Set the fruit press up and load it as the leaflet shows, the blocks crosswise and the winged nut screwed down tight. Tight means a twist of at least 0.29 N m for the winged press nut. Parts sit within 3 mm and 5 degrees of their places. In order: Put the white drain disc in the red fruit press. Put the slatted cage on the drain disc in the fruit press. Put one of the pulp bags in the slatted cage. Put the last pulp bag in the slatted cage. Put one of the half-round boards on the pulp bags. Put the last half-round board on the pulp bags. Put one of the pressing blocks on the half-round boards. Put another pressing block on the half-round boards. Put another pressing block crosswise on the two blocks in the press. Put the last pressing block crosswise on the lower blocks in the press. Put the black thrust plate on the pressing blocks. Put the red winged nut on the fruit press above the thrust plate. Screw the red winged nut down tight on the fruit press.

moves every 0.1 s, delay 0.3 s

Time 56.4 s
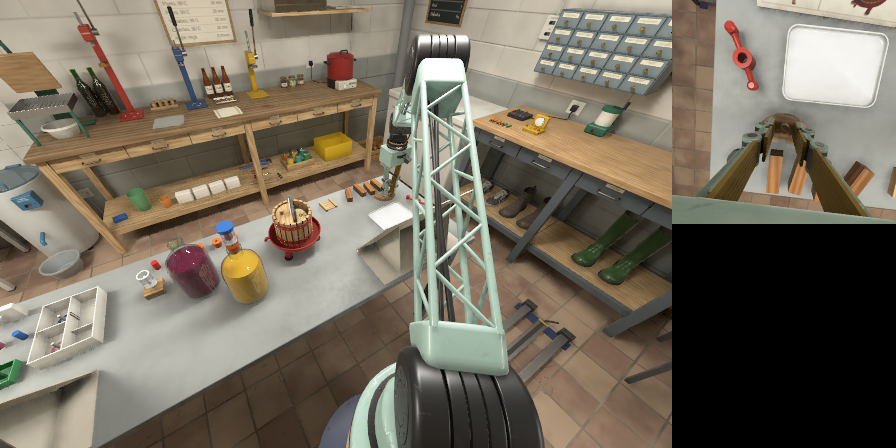C544 R566689509500600500414500449036e555534415

hold
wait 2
R500489500500499500500
R498476499500498500500
R493460494500493500500
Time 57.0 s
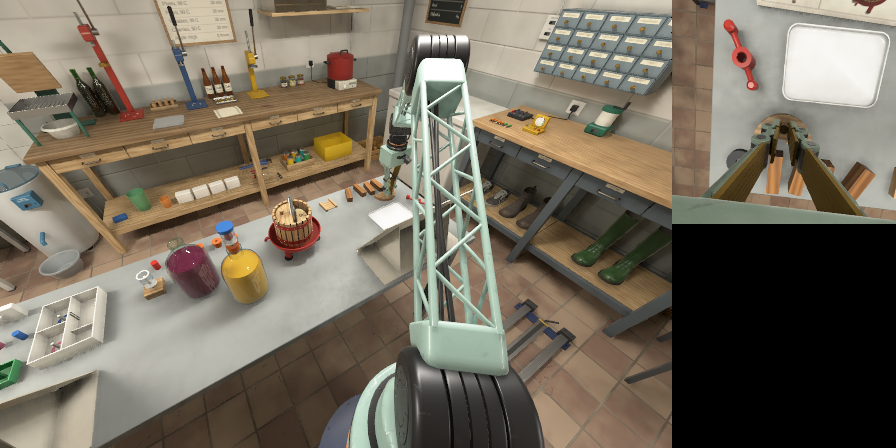C544 R566689509500600500414500449016e555534415

R486453490500488500500
R478452484499486500500
R471457479498486500500
R467463475498486500500
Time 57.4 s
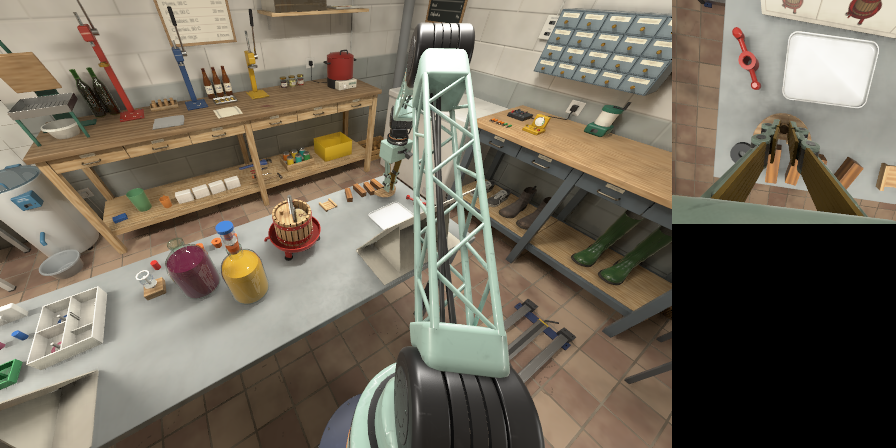C544 R565680508500600501417501445016e554527411

R464465473498486500500
R462469472497486501500
R461471472497486501500
R460474471497485501500
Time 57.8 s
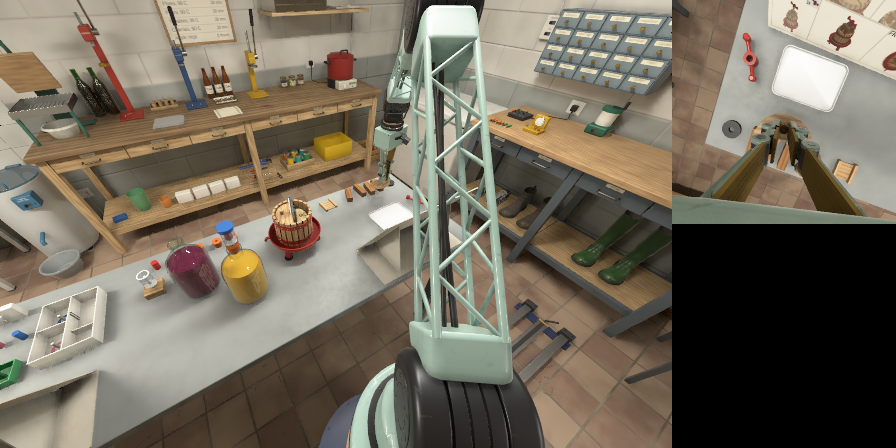C544 R554661499501600502430502429016e547508401

R459475469498485500500
R458477469498486500500
R457478469498486501500
R458479469498486501500
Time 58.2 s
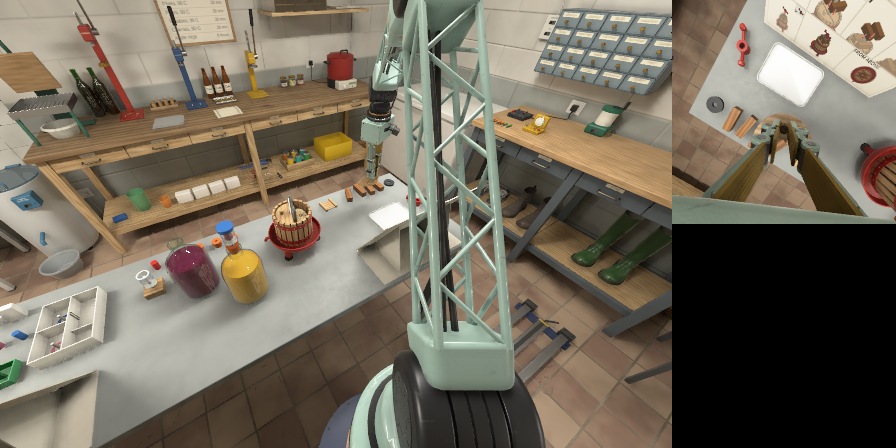C544 R537648487501600502447502415016e538494390

R458480469498486501500
R457482468498486501500
R456483468497485501500
R456484468498485501500
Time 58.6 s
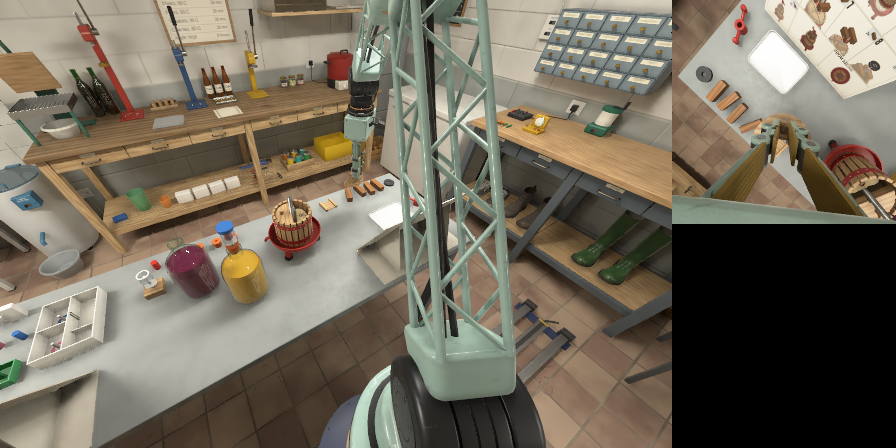C544 R519639473501600502466502406016e528482378

R456484468498486501500
R456485468498486501500
R456486468498486500500
R456488467498486501500
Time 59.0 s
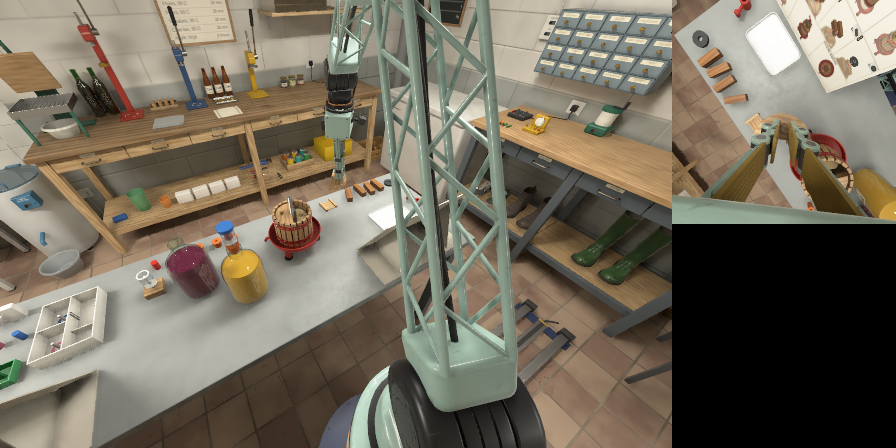C544 R500631459501600502488502401016e519473367

R456489468498486501500
R460492470498487501500
R466495476498489501500
R476498483498492501500
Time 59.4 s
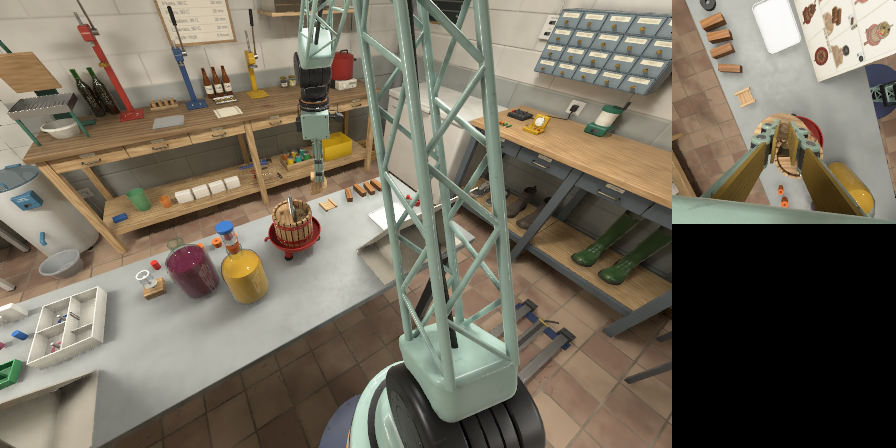C544 R482625445501600502509502400016e510467356

R486502490498495502500
R493502495
hold
R500500500
